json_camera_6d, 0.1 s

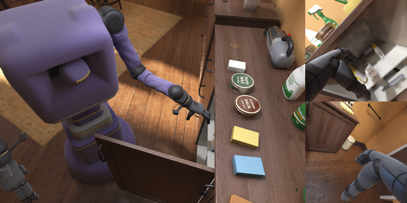R -408 274 643, 1 64 77, 55 64 -54, 83, tips 17 -11 104, 26 92 107, 7 92 107. L 232 92 995, 20 65 73, -95 -6 32, 83, tips 17 11 104, 26 -92 107, 7 -92 107. Camera 1111, -1 -64 -77
{"right": {"position": [-0.408, 0.274, 0.643], "rotation": [0.833, -0.430, 0.347, 0.553, 0.639, -0.536], "gripper": 0.083, "thumb": [0.017, -0.011, 0.104], "index": [0.026, 0.092, 0.107], "middle": [0.007, 0.092, 0.107]}, "left": {"position": [0.232, 0.092, 0.995], "rotation": [-0.253, 0.754, -0.607, -0.946, -0.062, 0.317], "gripper": 0.083, "thumb": [0.017, 0.011, 0.104], "index": [0.026, -0.092, 0.107], "middle": [0.007, -0.092, 0.107]}}

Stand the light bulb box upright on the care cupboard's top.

{"right": {"position": [-0.408, 0.275, 0.643], "rotation": [0.833, -0.429, 0.348, 0.553, 0.639, -0.535], "gripper": 0.083, "thumb": [0.017, -0.011, 0.104], "index": [0.026, 0.092, 0.107], "middle": [0.007, 0.092, 0.107]}, "left": {"position": [0.236, 0.089, 0.999], "rotation": [-0.210, 0.754, -0.622, -0.960, -0.038, 0.278], "gripper": 0.083, "thumb": [0.017, 0.011, 0.104], "index": [0.026, -0.092, 0.107], "middle": [0.007, -0.092, 0.107]}}
